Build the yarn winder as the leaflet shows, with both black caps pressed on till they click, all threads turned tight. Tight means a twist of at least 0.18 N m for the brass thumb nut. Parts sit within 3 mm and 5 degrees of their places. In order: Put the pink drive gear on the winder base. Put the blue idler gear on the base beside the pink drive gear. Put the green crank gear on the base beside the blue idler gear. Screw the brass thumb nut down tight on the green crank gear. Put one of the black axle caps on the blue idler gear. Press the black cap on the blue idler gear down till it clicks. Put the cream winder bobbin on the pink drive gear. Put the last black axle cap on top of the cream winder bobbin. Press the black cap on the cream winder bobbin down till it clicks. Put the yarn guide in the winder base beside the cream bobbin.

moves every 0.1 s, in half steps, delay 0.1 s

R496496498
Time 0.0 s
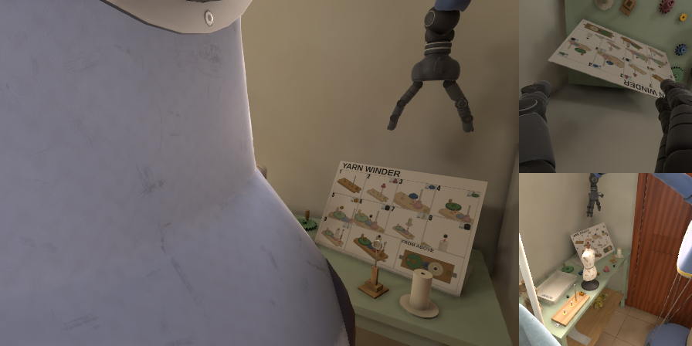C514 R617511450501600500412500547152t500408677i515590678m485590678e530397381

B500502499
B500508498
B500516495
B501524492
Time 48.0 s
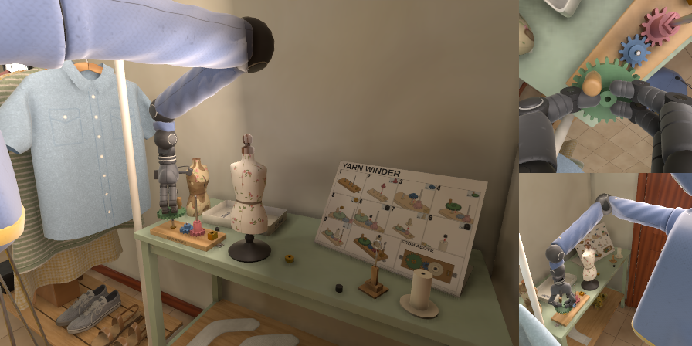C514 R420592498500600500516500401011t500482657i515514660m485517660e493462432

R498502501496496501500
R500506503493492500500
R498508504492490499500t500506498m500490494
R498510504493490497500
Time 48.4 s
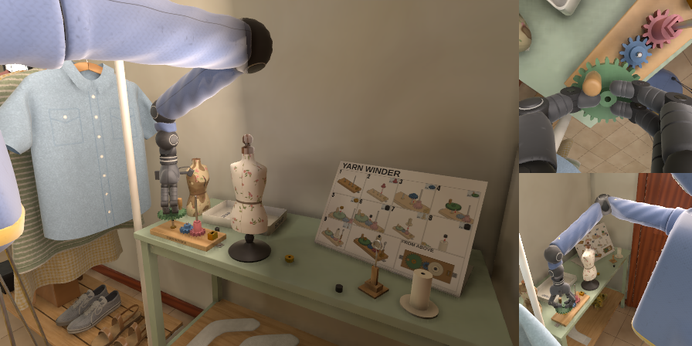C514 R420593498500600496520496402011t500482658i515514660m485517660e491463434

R498510501
R497510500
R497508500
R497508500
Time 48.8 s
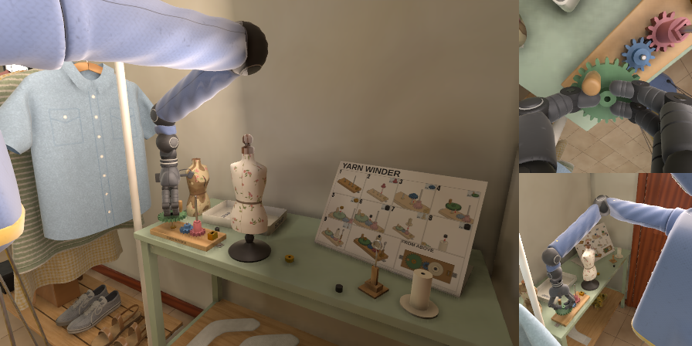C514 R420596498501600494523494403011t500482658i515514660m485517660e490464435

R497508500
R497508500
R498508501
R498508501
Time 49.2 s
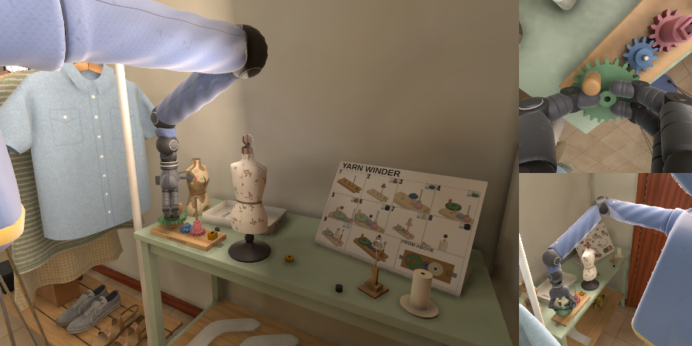C514 R420598498501600494523494403011t500482658i515514660m485517660e489466436

R497508500
R497508500
R497510500
R497510500
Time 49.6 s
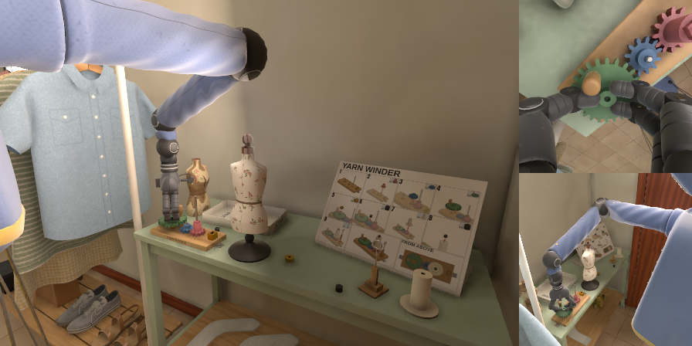C514 R420600498501600494523494403011t500482658i515514660m485517660e489467436

R497510500
R497508500
R497508500
R497510500
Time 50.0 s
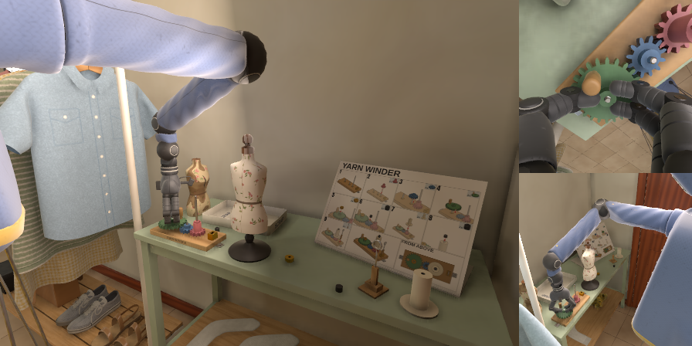C514 R420603498501600494523494403011t500482658i515514660m485517660e489469436

R497510500
R498508501
hold
hold
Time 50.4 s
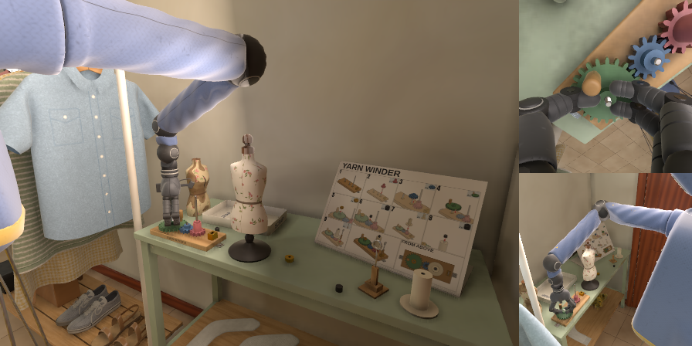C514 R420605498501600495523494403011t500482658i515514660m485517660e489470436

R497498500
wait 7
R497500500t500504499i500495497m500493496
R498502501t500501500i500499499m500498499
Rt500499500i500501500m500501500
R498498501t500497500i500502500m500502500
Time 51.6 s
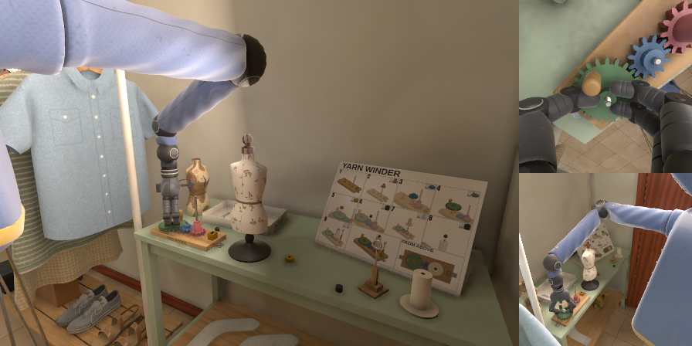C514 R420605498501600495523495403012t500482658i515515660m485518660e489470436

R498476501t500496500i500504500m500504500
R499450498t500495501i500506500m500505500
R503428480502502499500t500492501i500512500m500509500
R510422456504504499500i500510500m500507500
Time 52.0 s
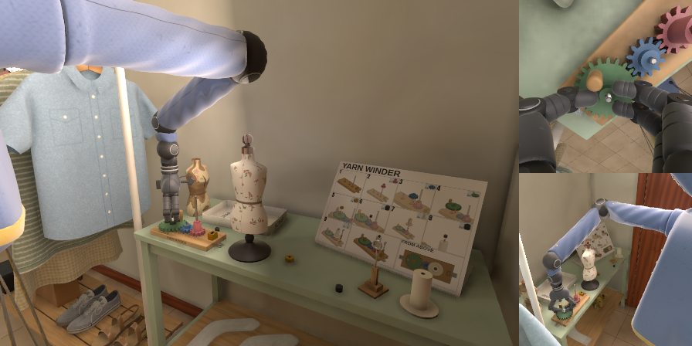C514 R420598498501600495522495403021t500477658i515519660m485522660e491465434

R523434429510506500500
R535456408510508500500
R545472399510508500500t500499500e580480413
R551480400510510500500e581484403
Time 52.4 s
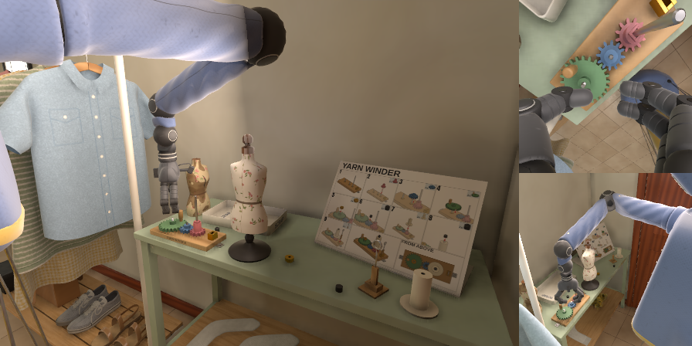C514 R426586483501600502518502402034t500471659i515528660m485528660e506457419

R556488403510510500500e580492396
R559494406508510501500e575500392
R568492412507512503500e572498384
R572500414506514501500
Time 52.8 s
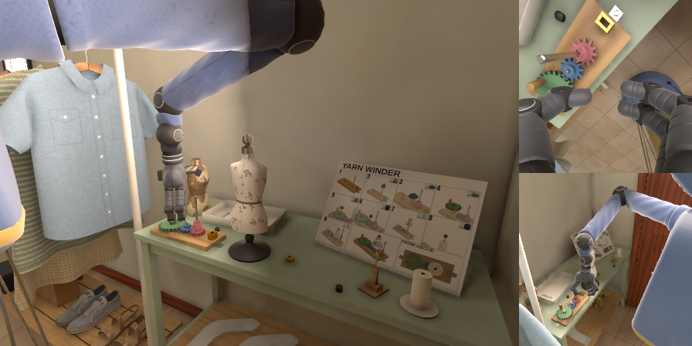C514 R439584463501599510511510401034t500471659i515528660m485528660e522456396

R578500420506514501500
R581502425504514502500
R585502427504514502500e552508357
R585502429504514502500e544504355
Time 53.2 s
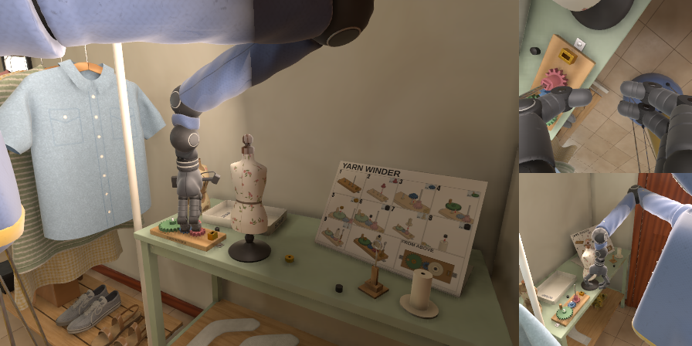C514 R456584446501599515500515401034t500471659i515528660m485528660e534457368

R587500433504516502500e536506351
R589500436504516502500e527508353
R593502441501516502500
R597502450500514503500
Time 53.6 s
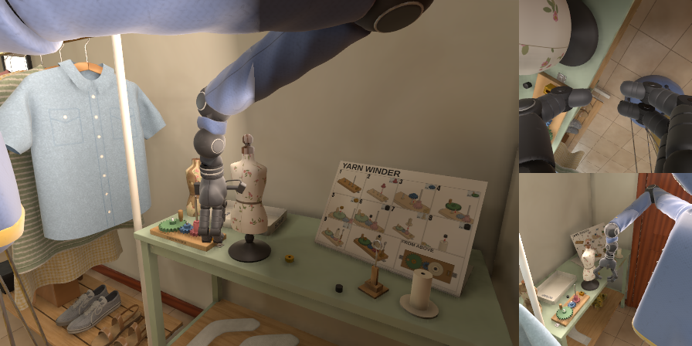C514 R475585432501598518489518402034t500471659i515528660m485528660e540458339

R602506467497514502500
R607508488494514502500e501500436
R605510516491514501500e500496486
R598514541488512501500e499498533
